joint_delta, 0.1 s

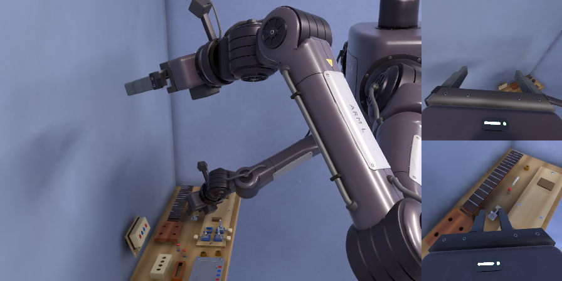R joints 9 36 -39 83 30 -63 -118, 541 -390 895, 47 -55 -69, -76 -65 1, 30. L joints 24 67 21 139 -67 -4 -69, 473 195 1428, 80 -53 -29, -54 -84 5, 110. Torso joints 898. Base. Camera 260 1003 1592, 15 -94 -31, -99 -15 -3

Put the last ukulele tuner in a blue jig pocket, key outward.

R504493508482488514504500 L500500501500500500500500 B500500500
